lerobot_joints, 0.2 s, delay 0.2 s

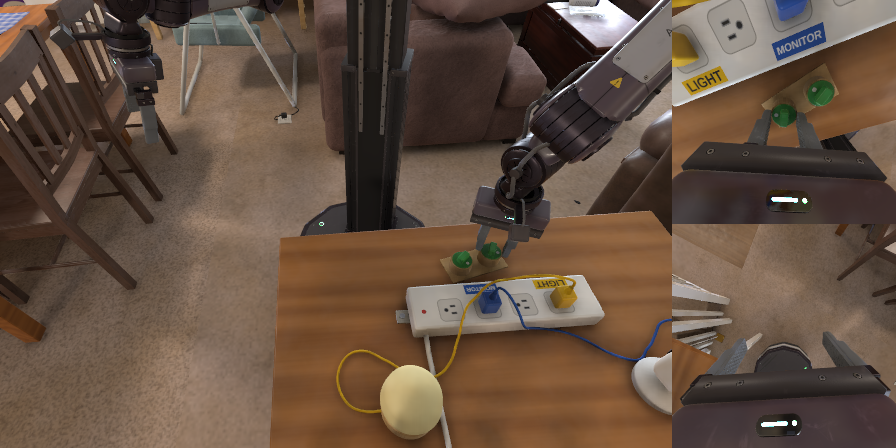R joints -28 4 13 136 19 -97 13, 327 -351 985, 19 -17 -97, -64 -77 0, 110. L joints 69 62 -122 102 -41 -19 -61, 323 312 804, 0 0 -100, -10 -99 0, 36. Torso joints 859. Base. Camera 798 171 1382, -61 -21 -77, -27 96 -5
{"right_j1.pos": -27.9, "right_j2.pos": 4.3, "right_j3.pos": 13.3, "right_j4.pos": 135.8, "right_j5.pos": 18.6, "right_j6.pos": -96.7, "right_j7.pos": 13.0, "right_grip.pos": 100, "left_j1.pos": 68.5, "left_j2.pos": 62.0, "left_j3.pos": -121.7, "left_j4.pos": 102.5, "left_j5.pos": -41.3, "left_j6.pos": -19.4, "left_j7.pos": -61.3, "left_grip.pos": 33, "t1.pos": 859.4, "forward.pos": 0.0, "left.pos": 0.0, "turn_left.pos": 0.0}

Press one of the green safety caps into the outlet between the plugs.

{"right_j1.pos": -27.9, "right_j2.pos": 4.3, "right_j3.pos": 13.3, "right_j4.pos": 135.7, "right_j5.pos": 18.6, "right_j6.pos": -96.7, "right_j7.pos": 13.0, "right_grip.pos": 100, "left_j1.pos": 68.5, "left_j2.pos": 62.0, "left_j3.pos": -121.7, "left_j4.pos": 102.5, "left_j5.pos": -41.4, "left_j6.pos": -19.4, "left_j7.pos": -61.3, "left_grip.pos": 2, "t1.pos": 859.4, "forward.pos": 0.1, "left.pos": 0.0, "turn_left.pos": 0.0}
